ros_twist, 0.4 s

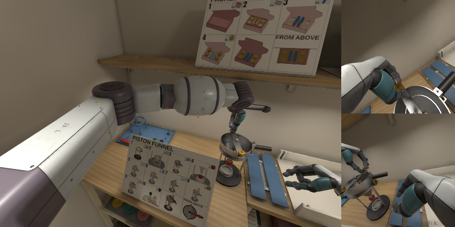R 518 -445 175, 27 71 -65, 93 -36 0, 10, tips 21 37 153, 23 80 154, 8 54 93. L 728 -262 267, -1 0 -100, -94 34 1, 24, tips 22 -36 153, 30 -80 155, 6 -80 154. Base. Camera 138 10 696, 85 9 -52, 10 -99 0

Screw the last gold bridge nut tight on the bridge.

right_twist: {linear: {x: 0.000, y: 0.000, z: 0.000}, angular: {x: 0.00, y: 0.00, z: 0.00}}
right_gripper: {position: 0.010}
right_thumb: {thumb_x: 0.000, thumb_y: 0.000, thumb_z: 0.000}
right_index: {index_x: 0.000, index_y: 0.000, index_z: 0.000}
right_middle: {middle_x: 0.000, middle_y: 0.000, middle_z: 0.000}
left_twist: {linear: {x: 0.004, y: -0.001, z: 0.000}, angular: {x: 0.00, y: 0.00, z: 1.18}}
left_gripper: {position: 0.024}
left_thumb: {thumb_x: 0.000, thumb_y: 0.000, thumb_z: 0.000}
left_index: {index_x: 0.000, index_y: 0.000, index_z: 0.000}
left_middle: {middle_x: 0.000, middle_y: 0.000, middle_z: 0.000}
cmd_vel: {linear: {x: 0.000, y: 0.000}, angular: {z: 0.000}}
